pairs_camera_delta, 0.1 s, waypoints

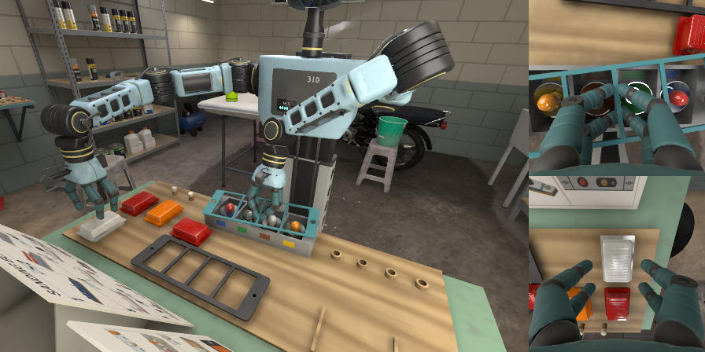R -430 77 634, -4 88 46, -91 -23 36, 63, tips 19 -40 131, 19 40 131, -19 40 131, -19 -40 131. L -7 99 669, -21 95 25, -91 -28 30, 1, tips 19 8 131, 19 -10 131, -19 1 124, -19 9 132. Base. Camera 464, 4 -88 -47

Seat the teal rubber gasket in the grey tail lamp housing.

R: position x=-1 y=+1 z=+0 rotation rx=+0.0 ry=+0.0 rz=-0.1 grip=+1 thumb thumb_x=+0 thumb_y=+0 thumb_z=+0 index index_x=+0 index_y=+0 index_z=+0 middle middle_x=+0 middle_y=+0 middle_z=+0 ring ring_x=+0 ring_y=+0 ring_z=+0 | L: position x=-1 y=+7 z=+4 rotation rx=-0.7 ry=-0.2 rz=+0.0 grip=-1 thumb thumb_x=+0 thumb_y=-10 thumb_z=-5 index index_x=+0 index_y=+12 index_z=-5 middle middle_x=+0 middle_y=+3 middle_z=+2 ring ring_x=+0 ring_y=-15 ring_z=-6 | base forward=+0 left=+1 turn_left=+0.0
